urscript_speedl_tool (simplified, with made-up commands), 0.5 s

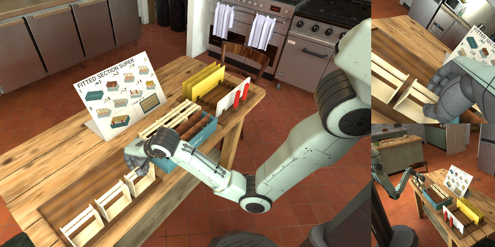R -157 743 530, -2 100 1, -76 -3 65, 28, tips 20 31 149, 31 78 150, 9 79 150, -13 50 70. Base. Camera 871, 2 69 72, 100 -2 0

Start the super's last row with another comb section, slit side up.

speedl(in_tool([-0.028, 0.006, -0.168, -0.03, -0.01, 0.00]), a=5)
rq_move(226)
set_thumb([0.000, 0.000, 0.000])
set_index([0.000, 0.000, 0.000])
set_middle([0.000, 0.000, 0.000])
set_ring([0.000, 0.000, 0.000])
set_base([0.000, 0.000, 0.000])
